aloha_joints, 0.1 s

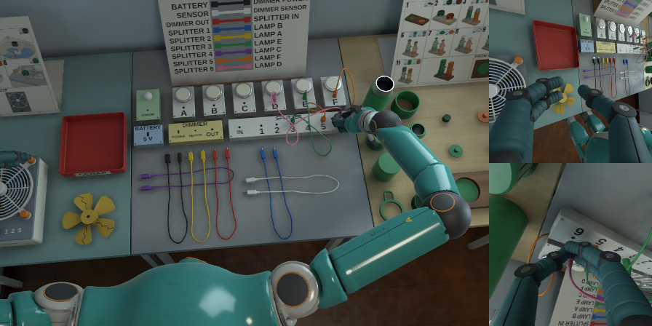R joints 120 100 -119 95 -66 28 62, 583 -460 64, 54 19 -82, -50 86 -13, 0, tips 0 -8 145, 12 0 144, -12 13 147. L joints 64 132 -38 111 -28 60 -92, 433 364 277, 33 -47 -82, -15 -88 44, 20, tips 0 19 145, 12 -18 147, -12 -19 147. Torso joints 392. Base. Camera -19 -120 1270, 37 -3 -93, -8 -100 0
[1.111, 2.299, -0.659, 1.931, -0.494, 1.055, -1.606, 0.16, 0.000, 0.019, 0.145, 0.012, -0.018, 0.147, -0.012, -0.019, 0.147, 2.088, 1.745, -2.080, 1.651, -1.145, 0.481, 1.090, 0.00, 0.000, -0.008, 0.145, 0.012, 0.000, 0.144, -0.012, 0.013, 0.147, 0.392, 0.000, 0.000, 0.000]

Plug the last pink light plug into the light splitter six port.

[1.111, 2.298, -0.660, 1.930, -0.494, 1.055, -1.607, 0.16, 0.000, 0.019, 0.146, 0.012, -0.018, 0.147, -0.012, -0.019, 0.147, 2.049, 1.740, -2.067, 1.635, -1.064, 0.463, 1.019, 0.00, 0.000, 0.000, 0.141, 0.012, -0.001, 0.143, -0.012, -0.001, 0.141, 0.392, 0.000, 0.000, 0.000]
